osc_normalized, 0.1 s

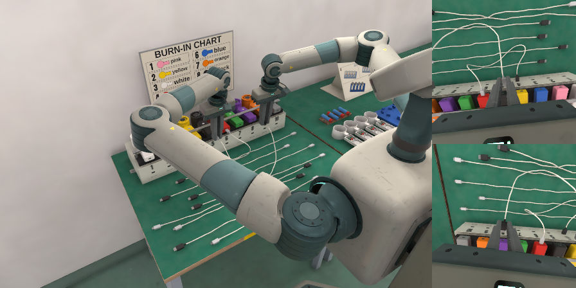R 656 -112 955, 11 -1 -99, 6 100 0, 16. L 666 113 961, 11 1 -99, -4 100 0, 12. Base. Camera -161 535 1657, 70 -35 -62, -49 -87 -5

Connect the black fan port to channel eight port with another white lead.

[0.031, 0.000, -0.128, 0.002, -0.002, 0.008, 1.00, 0.018, -0.012, -0.022, 0.000, 0.000, 0.000, 1.00, 0.000, 0.000, 0.000]
